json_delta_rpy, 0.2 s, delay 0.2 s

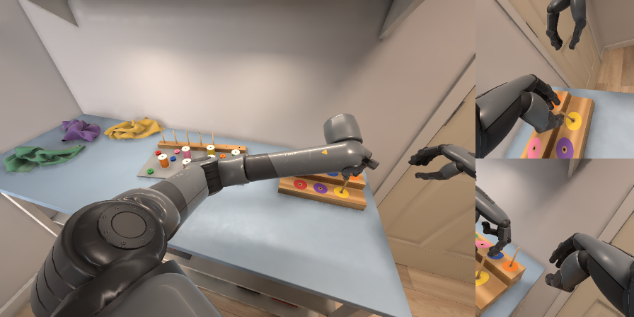R 758 -81 179, 23 44 -87, 71 53 46, 23, tips 17 27 123, 25 66 125, 6 66 125, -14 67 121. L 671 63 128, 8 -5 -100, -95 29 -9, 20, tips 17 -29 123, 25 -65 125, 6 -65 124, -13 -40 66. Base. Head 41 40. Camera 115 56 547, 58 50 -64, 66 -75 0

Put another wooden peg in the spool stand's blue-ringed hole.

{"right": {"grip": 0.24}, "left": {"position": {"x": -7.6, "y": 43.3, "z": 14.1}, "rotation": {"roll": 0.4, "pitch": 0.2, "yaw": 0.5}, "grip": 0.21}}
